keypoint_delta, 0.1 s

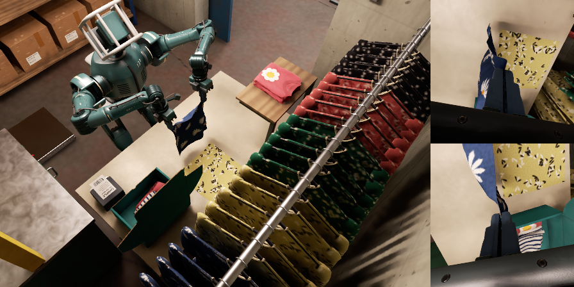R -173 1179 841, 22 97 -7, 73 -21 -65, 2. L -25 1179 1008, 12 98 -19, 74 -21 -64, 2. Base. Camera 1501, 2 84 54, 100 -3 0

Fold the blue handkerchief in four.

R500500500503498497497500503 L500500500496501503503499497
